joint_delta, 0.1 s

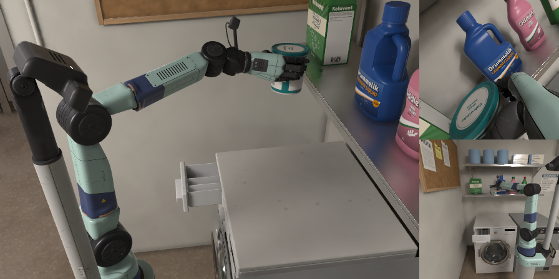R joints 58 4 0 80 120 -34 -38, 279 -573 1362, 63 -74 -25, -76 -65 1, 95, tips 14 -13 122, 21 100 126, 3 94 125, -12 94 121, -28 93 108. Camera -776 -255 1801, 83 -6 -55, -10 -99 -5

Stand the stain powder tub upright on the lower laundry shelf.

R507564493423503518508485t502532503i499483503m501486500r501495500l500502500
